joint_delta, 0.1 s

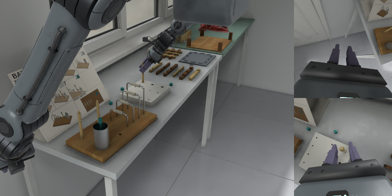R joints 14 68 -59 101 -11 -14 -120, 441 -328 909, 55 32 -77, 50 -87 0, 36. L joints 63 98 -119 94 2 18 -113, 341 575 978, 58 -27 -77, -42 -91 0, 25. Torso joints 598. Base. Camera -256 928 1483, 42 -78 -46, -88 -47 0

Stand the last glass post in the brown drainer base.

R503489499490498499496500 L500500500500501500500501
